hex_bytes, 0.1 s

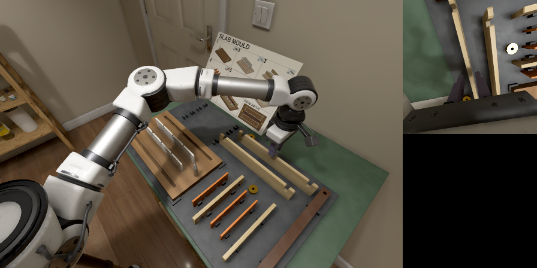R 222 505 374, -1 100 0, -77 -1 -64, 26. Base. Camera 596, -3 74 67, 100 4 0

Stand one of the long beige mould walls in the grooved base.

8097FE820800800800C2B800800800
